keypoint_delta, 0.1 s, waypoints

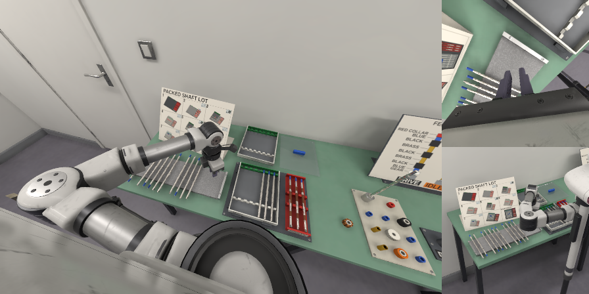R -33 553 342, 0 100 -1, 47 -1 -88, 17. Base. Head 16 49. Camera 1447, 0 75 66, 100 0 0

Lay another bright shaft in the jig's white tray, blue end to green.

R469504507488500494508501509 B500500500 E497500
